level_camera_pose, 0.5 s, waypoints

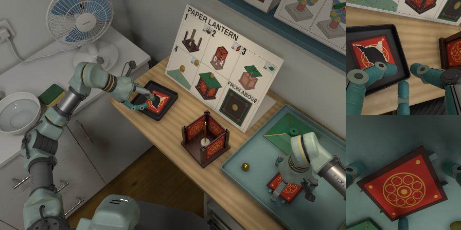R 285 1016 396, 0 100 1, -96 0 28, 122, tips 0 -69 147, 60 34 146, -60 35 147. L -168 939 701, 68 73 9, 72 -63 -30, 23, tips 0 20 147, 17 -9 146, -17 -10 146. Base. Camera 1033, -7 83 55, 100 8 0
R571754349500600501404500528122t500500500i500500500m500500500 L458735425568573509572437470023t500500500i500500500m500500500 B500500500

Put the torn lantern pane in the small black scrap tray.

R571753349500600500404500528093t500513500i486492501m514492500
